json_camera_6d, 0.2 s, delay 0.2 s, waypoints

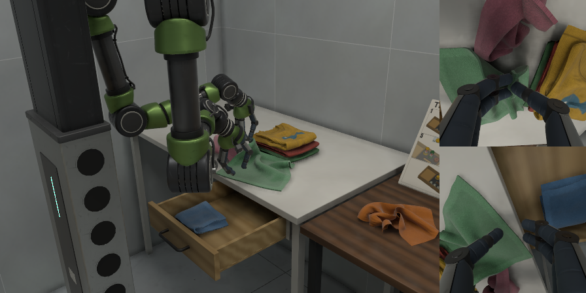R 58 68 1447, 18 84 51, -91 34 -23, 28, tips 0 -23 145, 12 22 146, -12 22 147. L 109 -36 1631, 20 88 43, 68 -44 58, 0, tips 0 6 142, 12 -8 145, -12 -8 145. Base. Camera 1479, -5 -92 -38
{"right": {"position": [0.058, 0.068, 1.447], "rotation": [0.370, 0.425, -0.826, -0.911, 0.340, -0.233], "gripper": 0.028, "thumb": [0.000, -0.023, 0.145], "index": [0.012, 0.022, 0.146], "middle": [-0.012, 0.022, 0.147]}, "left": {"position": [0.109, -0.036, 1.631], "rotation": [-0.703, -0.174, 0.690, 0.682, -0.442, 0.583], "gripper": 0.000, "thumb": [0.000, 0.006, 0.142], "index": [0.012, -0.008, 0.145], "middle": [-0.012, -0.008, 0.145]}, "base": [0.000, 0.000, 0.000]}

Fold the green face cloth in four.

{"right": {"position": [0.099, 0.063, 1.432], "rotation": [0.431, 0.406, -0.806, -0.890, 0.341, -0.304], "gripper": 0.028, "thumb": [0.000, -0.023, 0.145], "index": [0.012, 0.022, 0.146], "middle": [-0.012, 0.022, 0.146]}, "left": {"position": [0.136, 0.004, 1.626], "rotation": [-0.702, -0.178, 0.690, 0.684, -0.436, 0.584], "gripper": 0.000, "thumb": [0.000, -0.009, 0.134], "index": [0.012, 0.005, 0.138], "middle": [-0.012, 0.005, 0.139]}, "base": [-0.001, 0.000, 0.000]}
